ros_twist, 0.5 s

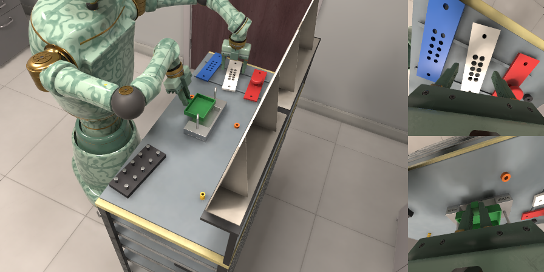R 444 14 75, 38 -1 -93, 3 100 0, 15. L 523 296 52, -1 1 -100, 98 21 0, 76. Base. Camera 845 -808 984, -23 59 -77, 91 41 4

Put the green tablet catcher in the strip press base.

right_twist: {linear: {x: -0.016, y: -0.006, z: -0.006}, angular: {x: -0.01, y: -0.01, z: 0.04}}
right_gripper: {position: 0.010}
left_twist: {linear: {x: 0.000, y: 0.000, z: 0.000}, angular: {x: 0.00, y: 0.00, z: 0.00}}
left_gripper: {position: 0.075}
cmd_vel: {linear: {x: 0.000, y: 0.000}, angular: {z: 0.000}}
